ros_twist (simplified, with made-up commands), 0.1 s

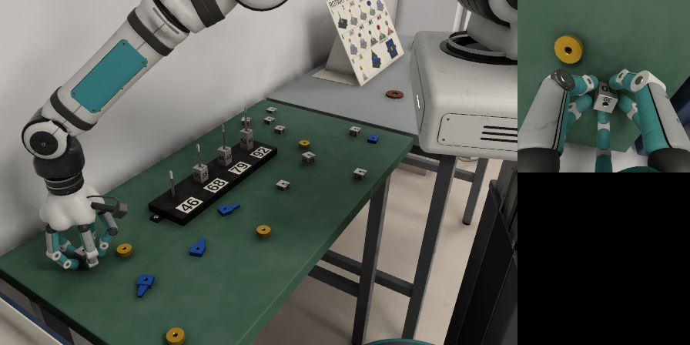R 712 197 20, 0 0 -100, 84 54 0, 35, tips 0 -25 147, 24 -8 147, 15 21 147, -15 21 147, -24 -8 147. Base. Camera 240 764 599, 20 -83 -53, -97 -22 -2

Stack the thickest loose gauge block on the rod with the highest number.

twist: {linear: {x: 0.000, y: 0.000, z: 0.000}, angular: {x: 0.00, y: 0.00, z: 0.00}}
gripper: {position: 0.027}
thumb: {thumb_x: 0.000, thumb_y: 0.018, thumb_z: 0.000}
index: {index_x: -0.022, index_y: 0.009, index_z: 0.001}
middle: {middle_x: -0.010, middle_y: -0.014, middle_z: 0.000}
ring: {ring_x: 0.011, ring_y: -0.015, ring_z: 0.000}
little: {little_x: 0.017, little_y: 0.004, little_z: 0.000}
cmd_vel: {linear: {x: 0.000, y: 0.000}, angular: {z: 0.00}}
